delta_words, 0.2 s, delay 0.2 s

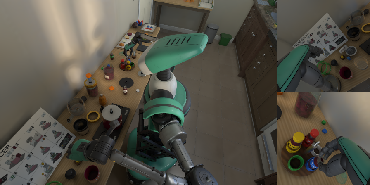R -51 900 1283, 1 100 0, -96 1 -28, 14, tips 14 33 124, 24 61 125, 6 62 125, -10 43 56, -22 42 50. L -169 641 225, 0 100 0, 92 0 -39, 96, tips 15 12 123, 21 -106 124, 4 -106 125, -13 -107 122, -28 -104 102. Base. Camera 996, 4 75 66, 100 -6 0

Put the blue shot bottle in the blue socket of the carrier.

R down 4 tipaway 0 close 14t502513496i499493498m500492497r500500500l500500500 L right 0t500500500m500500500 B500500500
